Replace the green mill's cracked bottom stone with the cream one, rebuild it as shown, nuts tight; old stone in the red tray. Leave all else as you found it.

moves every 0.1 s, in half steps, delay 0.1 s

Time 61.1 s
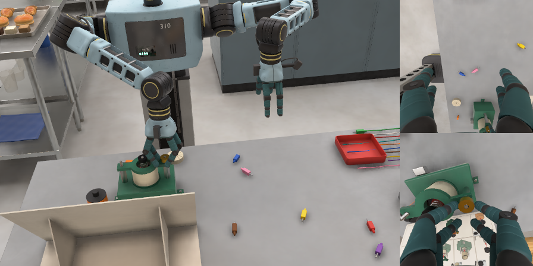C535 R462683482498599483599500487025t519480631i519521631m481515631r481484631e401603529 L542662520500600500508500400111t519566631i519434631m481434631r481566631e577613588

R505498503500450500500t500518492i500474488m500481490r500519490
R510498505500418500500t500518493i500474489r500513494
R514498507499388498500m500488494r500511494
R515498511499368498500
R514498514500358500500
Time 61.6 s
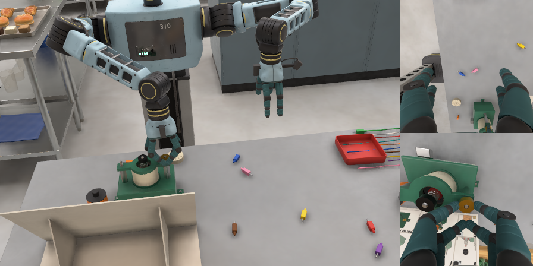C535 R464683482505599484595500531020t519482631i519519631m481505627r481494627e398605528 L541662520500600500508500400111t519566631i519434631m481434631r481566631e577613588

R513498518500354500500
R508498519500354500500
R503498521499354498500
R498498523499352498500
R495498522499352498500
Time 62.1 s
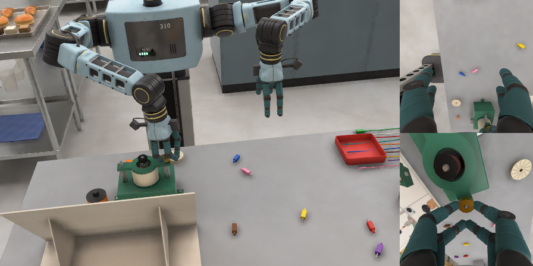C535 R467683486517599497517500599020t519482631i519518631m481505627r481494627e393613526 L542662520500600500508500400111t519566631i519434631m481434631r481566631e577613588

R491498521500352500500e521526497
R487498519500354500500e530518498
R483498517500354500500
R480498514499352498500
R478498508499352498500
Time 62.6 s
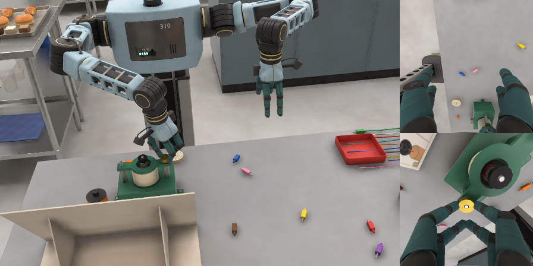C535 R465683490510598514419500559020t519482631i519519631m481505627r481494627e396618525 L542662520500600500508500400111t519566631i519434631m481434631r481566631e577613588

R477498504499352498500
R479498500500354500500
R479498497498354501500
R482498491498354501500
R484498487500352500500
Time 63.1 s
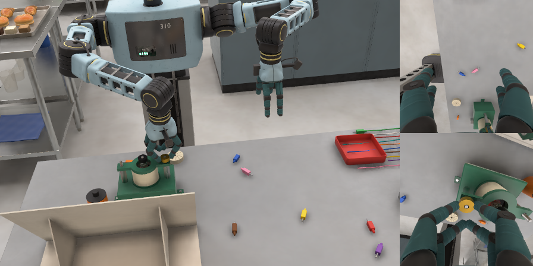C535 R460683490491599514417500445020t519482631i519519631m481505627r481494627e402620526 L542662520500600500508500400111t519566631i519434631m481434631r481566631e577613588

R487498485500352500500
R491498484500354500500
R494498484500366500500
R498498486500384500500e494490500
R501498492500422500500
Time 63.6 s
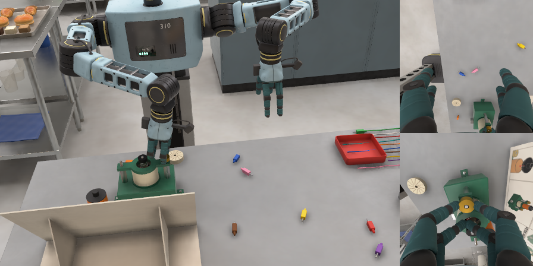C535 R458683487483598500500500400020t519482631i519519631m481505627r481494627e402620526 L541662520500600500508500400111t519566631i519434631m481434631r481566631e577613588

hold
hold
hold
Ri501474488
Rt500513496i501480492m500491496r500509496
R497498503500506500500t500505499i500493498m500497499r500503499
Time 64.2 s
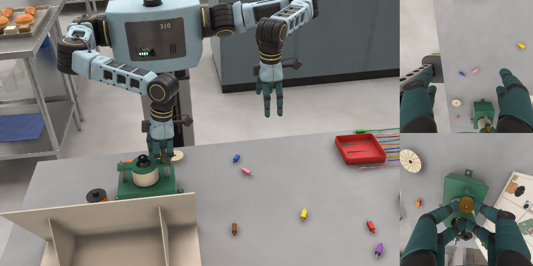C535 R458683485484598494533500406020t519482631i519519631m481505627r481494627e401618526 L541662520500600500508500400111t519566631i519434631m481434631r481566631e577613588

R497496505500518500500t500499500i500501500m500501500r500499500
R496488508500552500500t500497500i500503500m500503500r500497500
R496480514500588500500t500495500i500504500m500505500r500495500
R498480520500620500500t500494499i500506499m500513502r500489502
R501488520500636500500i500503500m500514503r500488503
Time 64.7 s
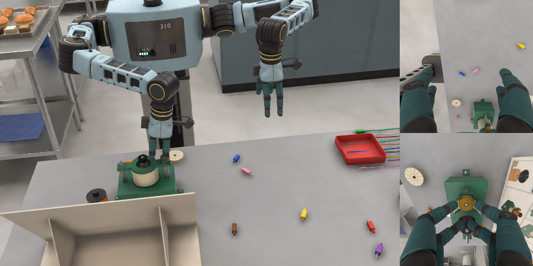C535 R458681487483598500498500400029t519477631i519523632m481509628r481489628e402618526 L542662520500600500508500400111t519566631i519434631m481434631r481566631e577613588

R504494520500644500500t500499500m500512503r500489503
R508498519500646500500
R511498517500646500500i500499500m500504501r500496501
R515500511500646500500
R516500507500646500500m500502500r500498500e482496500
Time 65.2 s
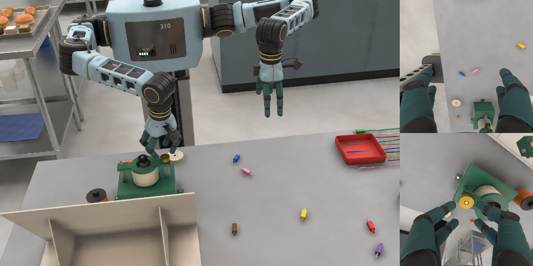C535 R461680491494598516407500464034t519475631i519525632m481523631r481477631e401619526 L542662520500600500508500400111t519566631i519434631m481434631r481566631e577613588

R518500503500646500500e479494500
R517498499499648498500e473486499
R516496494500648497500
R513498491502648499500
R509498489502646499500
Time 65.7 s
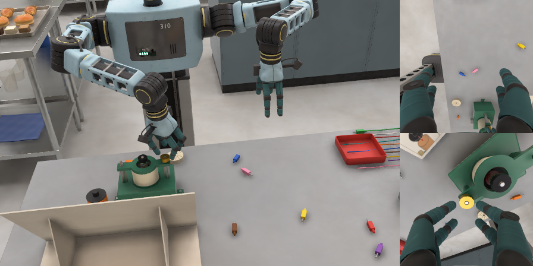C535 R465680490510599513420500559033t519475631i519525631m481525631r481475631e397617525 L542662520500600500508500400111t519566631i519434631m481434631r481566631e577613588

R507498486500646500500
R504498483500646500500
R500498482502646499500
R496498483502648499500
R491498484499648498500e512460511
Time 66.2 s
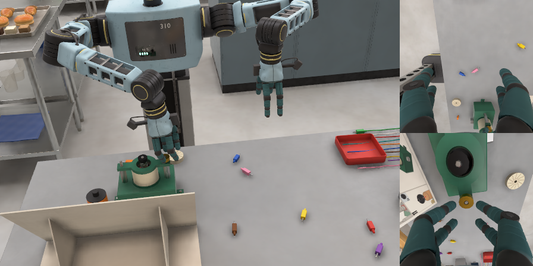C535 R467680485517599496528500596033t519475631i519525631m481525631r481475631e393611527 L542662520500600500508500400111t519566631i519434631m481434631r481566631e577613588

R486498486500648500500e522458513
R482500489500646500500e530460514
R481502493500644500500
R480510496500640500500
R482518500500626500500
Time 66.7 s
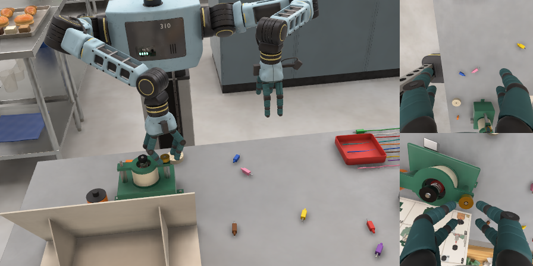C535 R463681482503599483598500519033t519475631i519525631m481525631r481475631e399602529 L542662520500600500508500400111t519566631i519434631m481434631r481566631e577613588

R486516502499586498500
hold
hold
R497498503500502500500
hold
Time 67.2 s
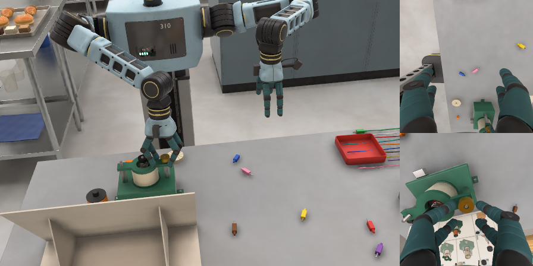C535 R462683482497598483598500482033t519475631i519525631m481525631r481475631e402602530 L541662520500600500508500400111t519566631i519434631m481434631r481566631e577613588

hold
R498500501500498500500t500506500i500494500m500494500r500505500
R498500501500496500500t500511500m500489500r500511500
R498500501500494500500t500505500i500494500m500493500
R500498503500492500500t499500500i500494500m500495500r500505500
R500498503500492500500t500504499i500494498m500497499r500503499
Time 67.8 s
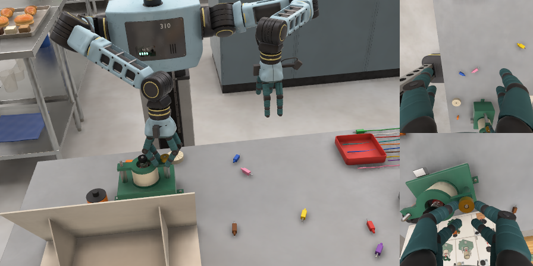C535 R462683482498599483599500485023t519480632i519520632m481516631r481485631e402602530 L541662520500600500508500400111t519566631i519434631m481434631r481566631e577613588

R500500503500490500500t500512496i500486494m500488495r500510495
R498500501500486500500t500518493i500478490m500480491r500519491
R501498502499478498500t500518493i500476489m500481491r500519491
R505498503499450498500i500476489m500488494r500512494
R511498504500418500500
